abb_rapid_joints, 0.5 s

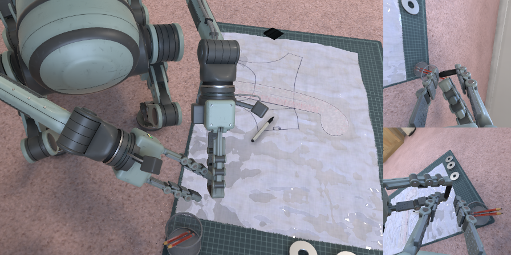R joints 24 9 -50 72 -123 39 5, 550 143 247, 28 73 -63, 43 -68 -60, 34. L joints -6 9 -5 99 19 -51 79, 561 176 248, 64 -22 -73, 72 -15 68, 40. Torso joints 21. Camera 860 14 850, -58 21 -79, 33 95 2
T_ROB_R: MoveAbsJ [23.6,8.9,-49.6,71.9,-122.7,39.3,5.3], vmax, fine, tool0;
T_ROB_R: g_MoveTo 34.5;
T_ROB_L: MoveAbsJ [-5.6,8.6,-5.1,98.9,19.0,-50.8,78.7], vmax, fine, tool0;
T_ROB_L: g_MoveTo 40.0;
Set_torso [21.0];

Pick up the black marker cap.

T_ROB_R: MoveAbsJ [20.7,6.0,-48.6,68.4,-124.2,28.1,2.5], vmax, fine, tool0;
T_ROB_R: g_MoveTo 0.5;
T_ROB_L: g_MoveTo 0.9;
